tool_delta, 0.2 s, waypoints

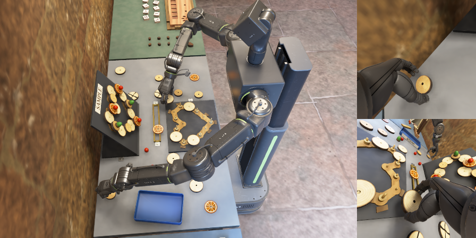R -49 1187 1024, -1 100 0, -46 0 -89, 55, tips 13 6 104, 21 73 105, 5 73 105, -8 36 47, -18 35 43. L -288 1228 529, 0 100 0, 100 0 -9, 58, tips 13 -4 105, 20 -75 105, 5 -75 105, -8 -34 56, -18 -33 50. Base. Camera 1259, 0 80 60, 100 -1 0

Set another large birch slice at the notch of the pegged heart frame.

R568530500500501477485t501517499i499491500m500492499r500500500l500500500 L500500500500500500501t500500500i500500500m500500500r500500499l501500500 B500500500
